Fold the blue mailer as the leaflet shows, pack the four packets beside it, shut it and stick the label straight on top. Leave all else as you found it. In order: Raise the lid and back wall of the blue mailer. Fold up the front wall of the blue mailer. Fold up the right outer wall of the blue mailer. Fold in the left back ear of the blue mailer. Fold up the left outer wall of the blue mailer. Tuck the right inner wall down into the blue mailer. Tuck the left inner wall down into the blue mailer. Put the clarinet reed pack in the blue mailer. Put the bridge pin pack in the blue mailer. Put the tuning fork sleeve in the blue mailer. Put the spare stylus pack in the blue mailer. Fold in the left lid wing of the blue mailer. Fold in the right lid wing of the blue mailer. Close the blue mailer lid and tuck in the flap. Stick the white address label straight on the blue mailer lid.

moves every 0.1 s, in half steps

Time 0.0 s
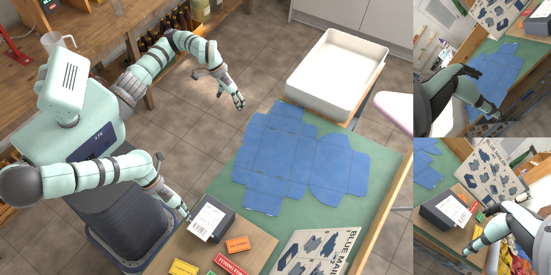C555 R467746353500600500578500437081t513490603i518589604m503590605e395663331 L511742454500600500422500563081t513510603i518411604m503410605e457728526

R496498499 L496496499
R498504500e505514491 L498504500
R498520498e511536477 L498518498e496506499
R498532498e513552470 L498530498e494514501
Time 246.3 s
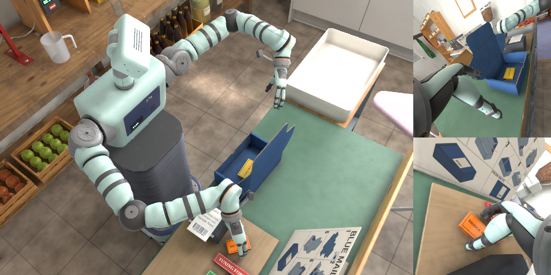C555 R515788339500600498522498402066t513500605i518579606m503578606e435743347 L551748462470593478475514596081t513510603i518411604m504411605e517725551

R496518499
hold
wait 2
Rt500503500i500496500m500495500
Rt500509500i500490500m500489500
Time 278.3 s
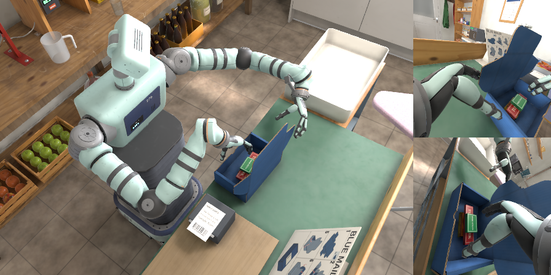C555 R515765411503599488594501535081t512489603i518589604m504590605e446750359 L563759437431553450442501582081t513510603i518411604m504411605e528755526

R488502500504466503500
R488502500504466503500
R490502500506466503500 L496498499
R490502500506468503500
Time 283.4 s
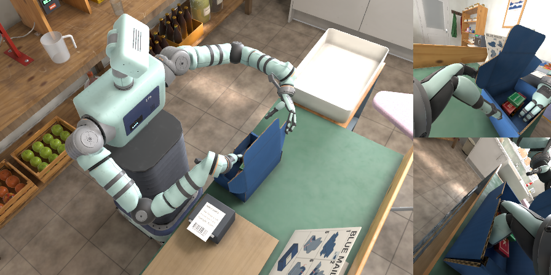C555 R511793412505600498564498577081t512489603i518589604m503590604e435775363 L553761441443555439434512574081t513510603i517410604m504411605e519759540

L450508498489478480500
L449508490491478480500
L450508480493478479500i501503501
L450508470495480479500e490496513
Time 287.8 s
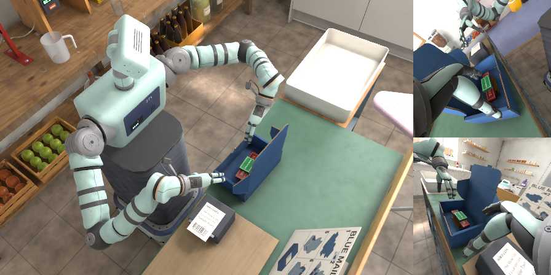C555 R491755383522580556598482488081t512489603i518589604m503590605e402768341 L530764435490599493540510591081t513510603i518411604m503410605e530746525

R495500465527524498500e472532514 L473510476502532484500
R495500465527522498500e474528512 L475510476503532482500
R495500465526522500500e474524512 L475510476503530482500
R493502467526524500500 L479528481502522488500
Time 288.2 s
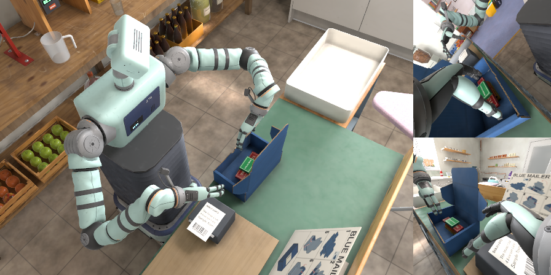C555 R490755375533567567593486467081t512489603i518589604m503590605e396774343 L525767429502600497561501579081t513510603i518411604m503410605e533748515

R493500469526524500500 L489560492501510494500
R510504471522520499500 L496582501
R542510478514514498500 L499586504498500500500
R563518501508508499500 L500574502
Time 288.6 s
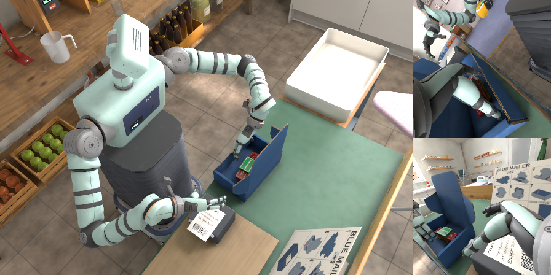C555 R494756368544555571587492452081t512489603i518589604m503590605e395778346 L524784428504600497565500576081t513510603i518411604m503410605e530757515

R569522539e567522528 L500552502
R553516548e556520529 L500538502500500500500
R524504528 L498532502
R503498509 L496524501
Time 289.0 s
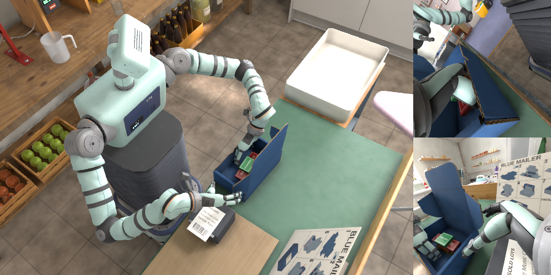C555 R506760375545554571587493451081t512489603i518589604m503590605e405781351 L525793428503600496565501576081t513510603i518411604m503410604e527763516

Lm501500501
Lt501500500
Lm502500502
hold
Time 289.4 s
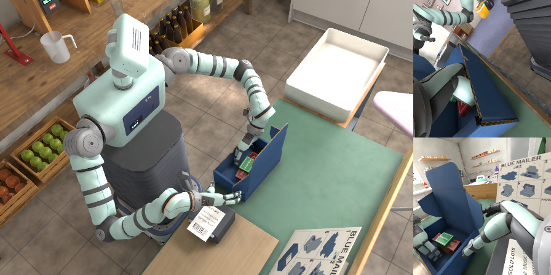C555 R505760375545554571587493451081t512489603i518589604m503590605e405781351 L524793428503600495565502576081t512512603i518411604m503411604e527764516

hold
Lt502499500m502499502
R500498498 Lt502498501m502499503
R502498498
hold
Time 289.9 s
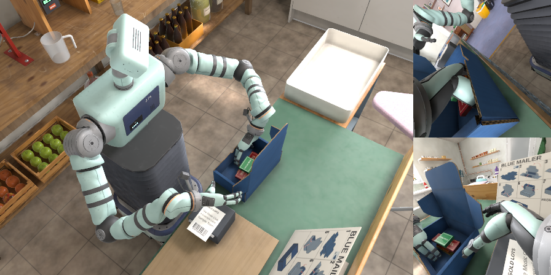C555 R506760375545554571587493451081t512489603i518589604m503590605e405781351 L524793428503600494565503576081t512511603i518411604m503411605e527764516

Lm502499502
hold
R495498503500502500500
R486500524497506495500 Lt502498500m502498501
R477502545493510493500
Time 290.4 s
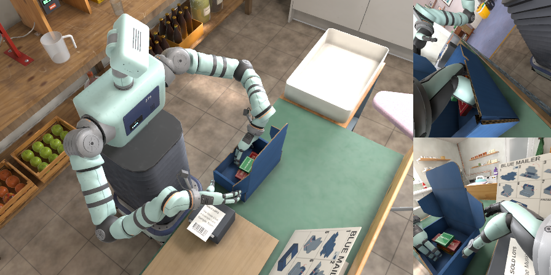C555 R504760377547555569586491449081t512489603i518589604m503590605e404783352 L524793428502600493565503576081t513511603i518411604m503411606e527764516

R478504553487516490500 Lm502498501
R486508554484522485500
R498508554482524485500
R508506556479524489500
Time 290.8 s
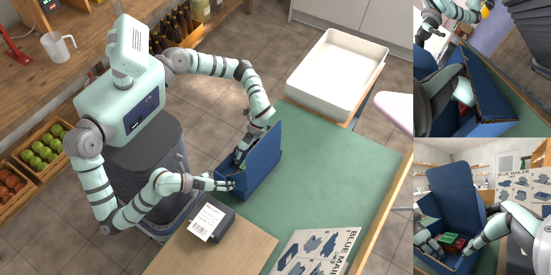C555 R502762388562556554575477438081t512489603i517591603m503590605e403792362 L524793428503600494565503576081t513511603i518411604m503411606e527764516

R518504555479522491500 Lt502497501
R528506555477522490500 Lt502496501m502498500
R541506549477524494500e552514560 Lt502495501
R554506543476524496500e564492532
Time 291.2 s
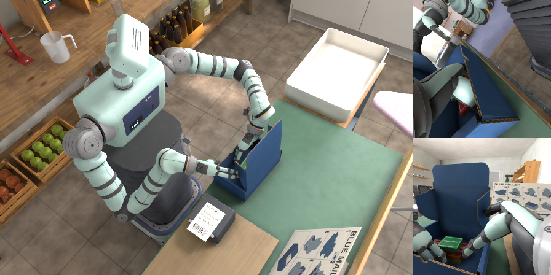C555 R508764398574559531560462430081t512489603i517591603m503590605e413798377 L524793428503600494565502576081t513510603i518411604m503410605e527764516

R564506532476524498500e568472504 Lt502495501
R564506516478522499500e566462494
R546502501486514498500e540470490 Lt502497500
R524500491e518484489
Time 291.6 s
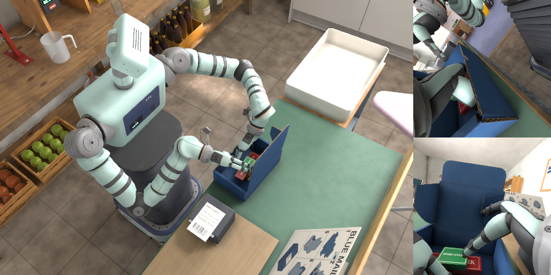C555 R521765402579561510548450428081t512489603i518589604m503590605e425792377 L525793428504600495565502576081t513509603i518411604m504409604e527764516

R512498486 Lm502500502
R512498486 Lm502501502
R508498489 Lt502496501
R497498495502498500500
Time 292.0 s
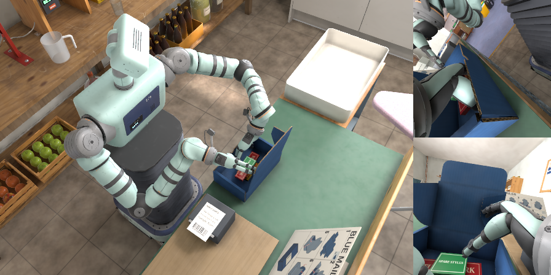C555 R524765400579561510548450428081t512489603i518589604m503588605e426791375 L525793428503600495565502576081t513509603i518411604m504409605e527764516

R469496505506492501500 Lm502502502
R442494511512486502500
R432494498518482503500e448514472
R433494478522478503500e435502450
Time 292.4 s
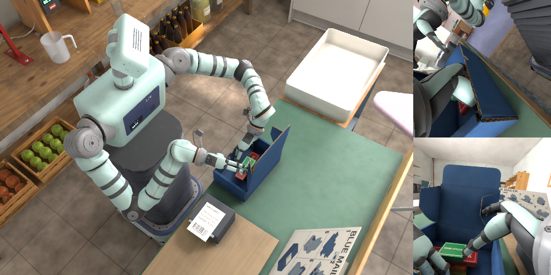C555 R513765401576561522555456429081t512489603i518589604m503589605e419794372 L525793428503600494565502576081t513510603i518411604m503409605e527764516

R436492458522478503500e425492436
R441492447518480503500 Lt501496501
R465494464510488501500 Lm502502501
R488496488
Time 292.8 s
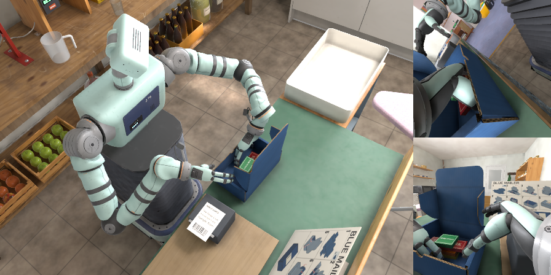C555 R502763393571558540565466433081t512489603i518589604m503589605e404791361 L524793428503600494565502576081t513510603i518411604m504410605e527764516

R498498498
Lm502502502
hold
hold
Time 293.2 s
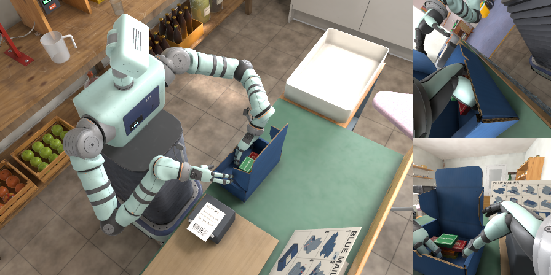C555 R502763393571558540565466433081t512489603i518589604m503589605e404791360 L524793428503600494565502576081t513510603i518411604m504410605e527764516

hold
hold
R484460483t500507501i500490501m500494500 L496470501m502503501
R475422466t500512501i500485501m500489500 L495422503
R489412464499496510500t500513501i500484501m500488500e535428443 L496388501t499501500m499500499
